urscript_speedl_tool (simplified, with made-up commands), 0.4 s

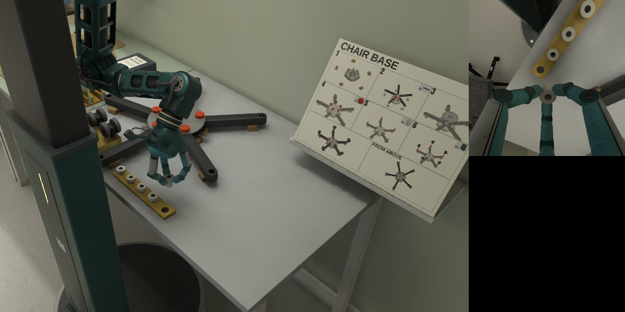R -141 744 859, 0 100 0, 62 0 78, 20, tips 0 -17 151, 17 10 152, -15 9 152. Base. Camera 1640, 2 61 79, 100 -4 0

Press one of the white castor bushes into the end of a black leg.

speedl(in_tool([-0.017, 0.143, -0.015, 0.00, 0.00, -0.73]), a=5)
rq_move(246)
set_thumb([0.000, 0.000, 0.000])
set_index([0.000, 0.000, 0.000])
set_middle([0.000, 0.000, 0.000])
set_base([0.000, 0.000, 0.000])
